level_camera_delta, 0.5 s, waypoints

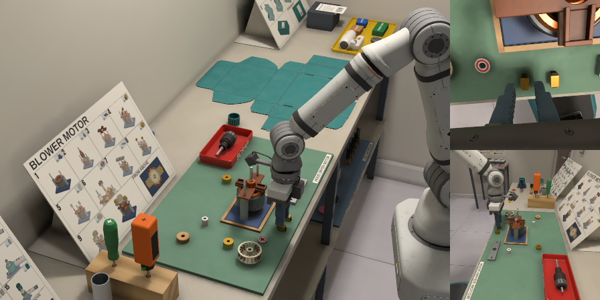R 138 1015 1233, 0 100 0, 39 0 92, 24. Camera 1067, 0 55 83, 100 0 0

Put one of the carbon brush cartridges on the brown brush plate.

R500524500
